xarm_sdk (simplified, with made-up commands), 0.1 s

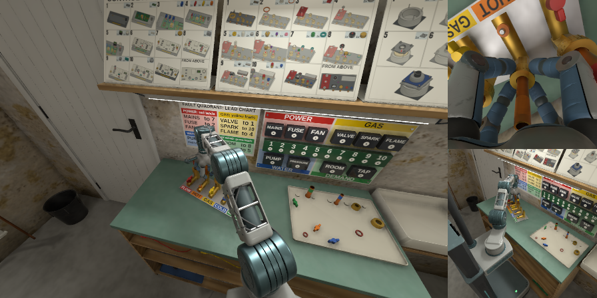R 613 391 88, 0 0 -100, 100 -3 0, 30, tips 0 -25 157, 25 0 157, 0 24 157, -24 0 157. Base. Camera 25 180 734, 78 15 -61, 19 -98 0
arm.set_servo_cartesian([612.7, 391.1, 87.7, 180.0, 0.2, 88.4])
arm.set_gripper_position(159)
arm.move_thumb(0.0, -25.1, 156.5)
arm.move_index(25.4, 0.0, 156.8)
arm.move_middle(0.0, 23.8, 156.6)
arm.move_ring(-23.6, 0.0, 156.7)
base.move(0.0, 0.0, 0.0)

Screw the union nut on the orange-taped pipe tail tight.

arm.set_servo_cartesian([612.7, 391.3, 88.6, 180.0, 0.2, 92.4])
arm.set_gripper_position(182)
arm.move_thumb(0.0, -27.5, 156.2)
arm.move_index(27.7, 0.0, 156.5)
arm.move_middle(0.0, 26.0, 156.4)
arm.move_ring(-25.8, 0.0, 156.5)
